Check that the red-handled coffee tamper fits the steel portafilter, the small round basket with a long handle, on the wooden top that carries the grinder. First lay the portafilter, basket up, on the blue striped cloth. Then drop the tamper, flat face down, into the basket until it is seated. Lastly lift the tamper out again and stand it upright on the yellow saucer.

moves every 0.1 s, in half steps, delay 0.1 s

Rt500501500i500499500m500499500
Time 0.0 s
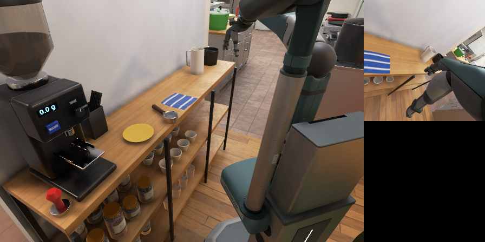C534 R555567506500600500472500596096t515488623i521606624m504606625e590544399

R493506496500496500500t500505501i500495501m500495500
R482512488502490498500i500493501
R466522478503484497500t500505501m500495500
R452532469503478495500t500505501m500499500
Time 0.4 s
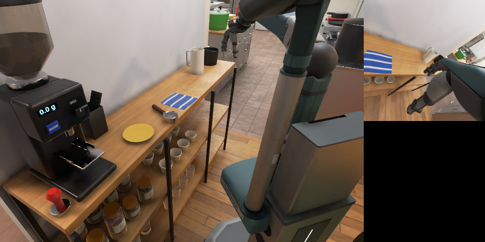C534 R553569505501600501468499595093t515493624i521599625m504602625e591544398

R440540464506472493500t500513502i500494501m500497500
R435544461506468493500t500504501i500498500m500498500
R431546458506468493500t500497499i500502500
R430546458506468493500
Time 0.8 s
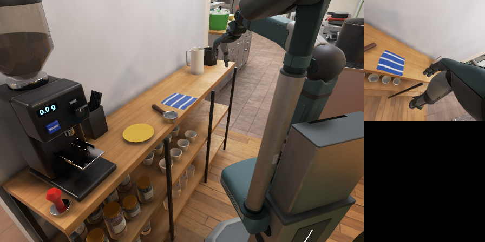C534 R541578497506600506448498586082t515501626i521595626m504599625e593544394

R430546456507466495500
R430546456507466495500
R428548455507466495500
R428548455507468495500
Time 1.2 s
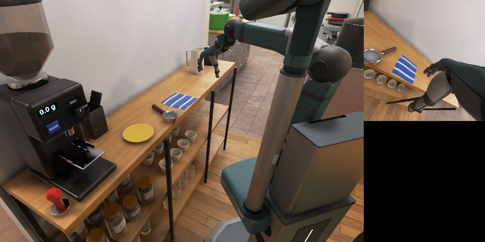C534 R527588489508599513429497570089t515495624i521599626m504599625e596545392

R430548456507468495500
R428548453507468495500
R426550453509466496500
R426550453509466496500
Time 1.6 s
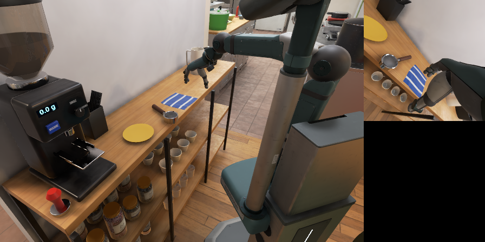C534 R513598480508597521414496551089t515495624i521599626m504599625e597545394

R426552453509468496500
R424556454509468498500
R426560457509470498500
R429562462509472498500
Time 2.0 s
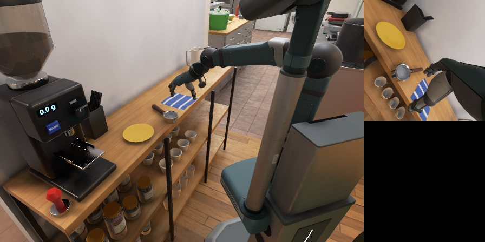C534 R498610472505595530404497528089t515495624i521599626m504599625e594544398

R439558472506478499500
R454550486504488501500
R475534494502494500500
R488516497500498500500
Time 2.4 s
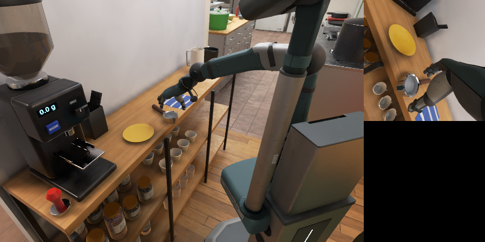C534 R486621467502594534401497515089t515495624i521599626m504599625e586544403

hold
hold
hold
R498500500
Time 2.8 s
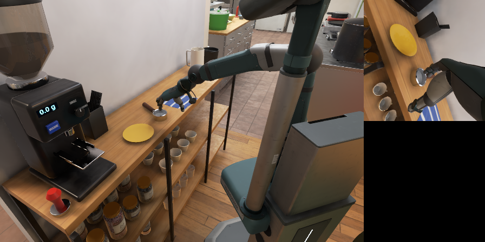C534 R486622467502594534401497515089t515495624i521599626m504599625e585544404

R486498507500498500500
R470498514
R450500522502496498500
R441504526502494498500
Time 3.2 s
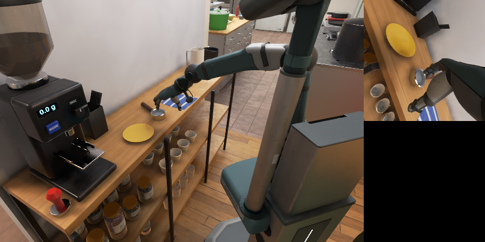C534 R481622469502594534401497514089t515495624i521599626m504599625e582545406

R448518523502496498500
R464534515502496500500
R482544506
R496546501
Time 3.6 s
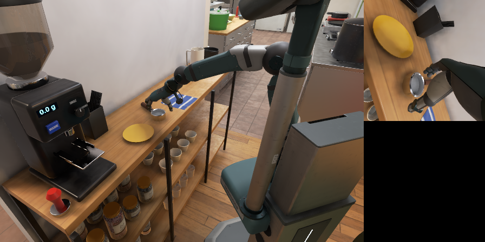C534 R471627474502593536401498510089t515495624i521599626m504599625e571547412

R500540500
R500528500
R500514500
hold
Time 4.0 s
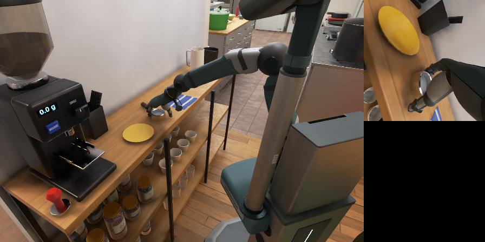C534 R471635474502593536401498510089t515495624i521599626m504599625e568548414

hold
hold
R491500504
R482500506
R485502505
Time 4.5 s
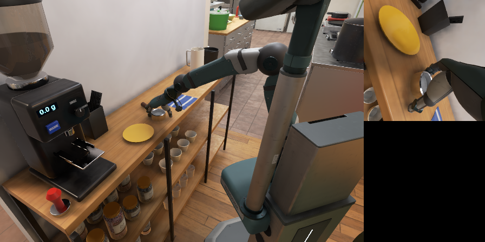C534 R470635474502593536401498510089t515495624i521599626m504599625e568548414

hold
hold
hold
hold
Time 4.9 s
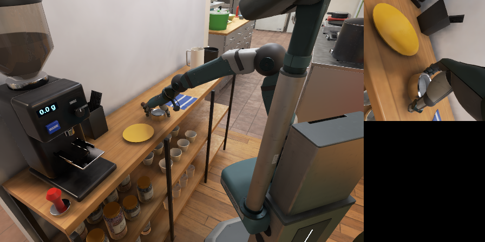C534 R468635475501593536401498510089t515495624i521599626m504599625e566549415

Rt500506500i500496500m500495500
hold
Rt500506500i500497500m500495500
Rt500506500i500497500m500495500
Rt500506500i500497500m500495500
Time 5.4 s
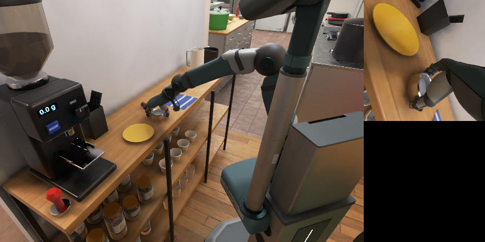C534 R468635474501593536401498510077t515502624i521595626m504593625e566549415

Rt500506500i500497500m500495500
Rt500500501i500497500m500495500
Rt500499500i500497500m500495500
Ri500497500m500495500
Rt500499500i500497500m500501500
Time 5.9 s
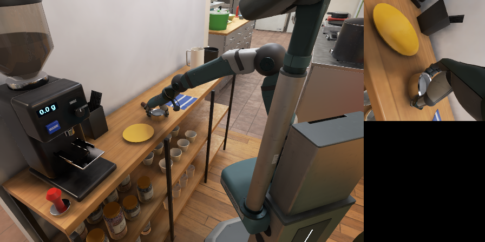C534 R468635475501593536401498510069t515504625i521589626m504586625e566549415

Ri500497500m500501500
Ri500496500
hold
Rt500507500m500497500
Rt501523499i500488499m500492499
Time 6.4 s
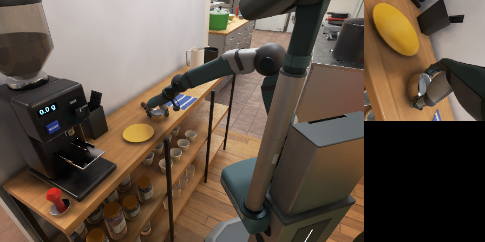C534 R468635474501593536401498510068t515503625i521586626m504587625e566549415

Rt502536495i499479498m500488498
R500490500t502538494i499476497m500488498
R500472502t503539492i499473496m500485497
R507456514500502500500i499473495m501484497
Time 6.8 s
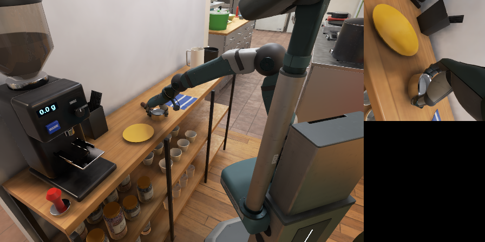C534 R469634474502593536401498510062t515508625i521585626m504584625e566549415

R522450531500508500500
R535454555502512502500
R549466576502518502500
R556480588502520500500
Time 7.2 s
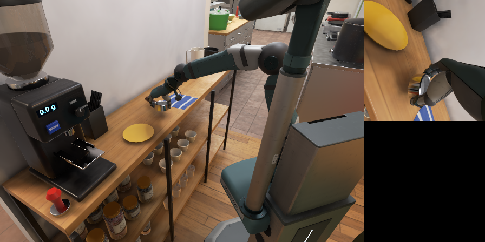C534 R473625483504593536401498517061t516507625i522584625m504583626e569548415

R559490593500522500500
R561494594502522500500
R560498591502520500500
R552508577502516500500
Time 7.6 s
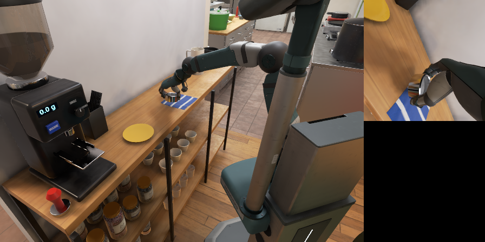C534 R486623502510593534405498532061t516507625i522584625m504583626e571548419

R538520558502512500500t501539492
R525518536502508500500
R513508515
R505500503
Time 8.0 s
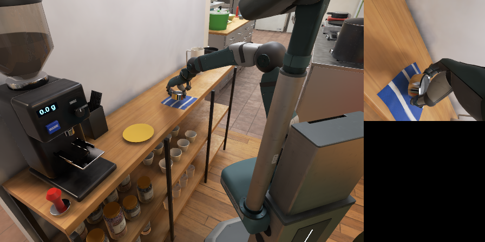C534 R492627512513593533408498540061t516507625i522584625m504583626e570550423

hold
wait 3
R503496503502500500500
hold
hold
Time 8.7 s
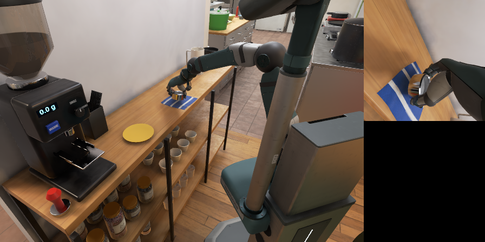C534 R493627512513593534408498540061t516507625i522584625m504583626e570550424

hold
R502508500502500500500
R502520500t500539492i498475496
R502524500
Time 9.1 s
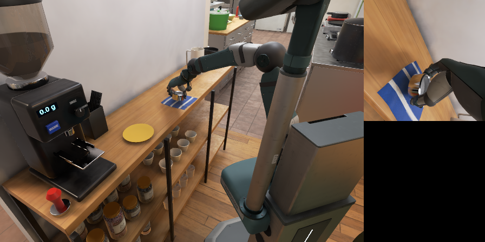C534 R493629512512593534408498540061t516507625i522584625m504583626e570550424

R502522498
R502518498
R500516500
hold
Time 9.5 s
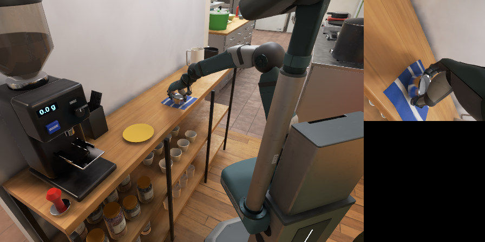C534 R493634512512593534408497540061t515507625i521584625m504583626e569550425

hold
hold
R500502500t501530496i499481498m501489498
Rt500510500i500494500m500496500
R500502498t500499500i500501500m500501500
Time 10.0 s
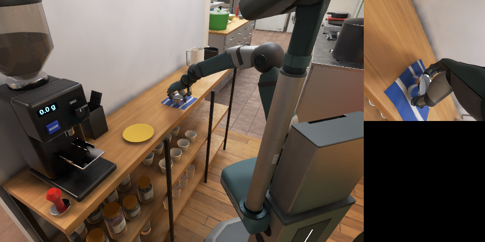C534 R493634512512593534408498540061t514507625i521584625m504583625e568550425

R500502498500500500500t500497500i500503500m500503500
Rt501496500i499505500m500505500
Rt501489499i499513499m500513499
Rt501492500i500510500
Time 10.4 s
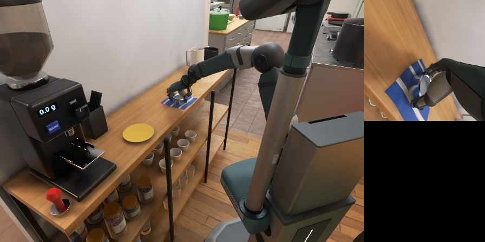C534 R493635512512593534408498540069t514503625i521587626m504587626e568550425

Rt501496500i500505500m500506500
R500496500
R500480500t500501500m500499500
R498464498t500501500
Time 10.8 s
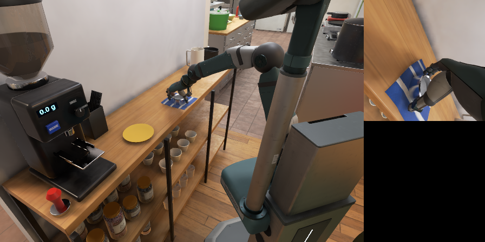C534 R493634512512593534408498540086t515496624i521597625m504597625e568550425

R496452483500498502500
R489448465500496502500
R483450439499494504500
R476460417499490506500
